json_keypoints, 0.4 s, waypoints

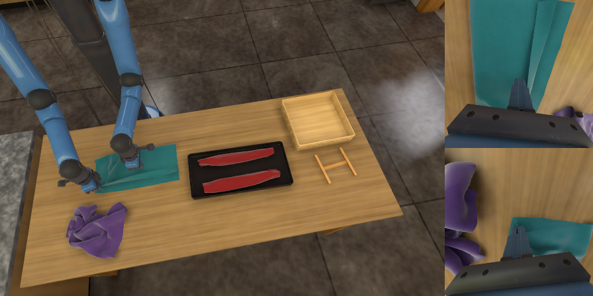R 586 -45 27, 0 0 -100, -96 -28 0, 2. L 533 153 59, 0 0 -100, 100 -2 0, 0. Base. Camera 1034 459 1121, -44 6 -90, 19 98 -2
{"right": {"points": [586.1, -44.6, 147.2, 596.6, -41.5, 27.2, 575.5, -47.6, 27.2]}, "left": {"points": [532.9, 153.3, 179.2, 542.8, 153.1, 59.2, 522.8, 153.6, 59.2]}, "base": [0.0, 0.0, 0.000]}

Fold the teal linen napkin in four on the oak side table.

{"right": {"points": [590.3, -49.7, 145.6, 602.2, -49.4, 25.6, 577.8, -50.0, 25.6]}, "left": {"points": [532.4, 153.6, 179.5, 544.4, 153.2, 59.6, 521.2, 153.7, 59.5]}, "base": [-0.1, -0.1, 0.000]}
